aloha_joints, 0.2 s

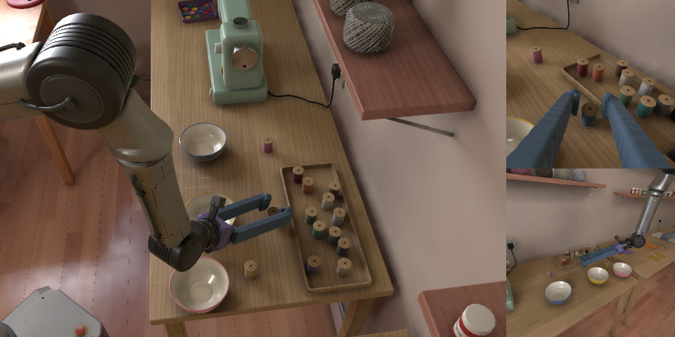R joints 59 68 108 123 53 4, 686 -557 61, 82 -6 -57, -7 -100 1, 45. Torso joints 289. Camera 8 -950 1129, 54 37 -75, 57 -82 1
[1.029, 1.181, 1.889, 2.144, 0.923, 0.067, 0.24, 0.289]

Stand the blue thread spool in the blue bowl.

[1.030, 1.180, 1.889, 2.143, 0.922, 0.068, 0.13, 0.289]
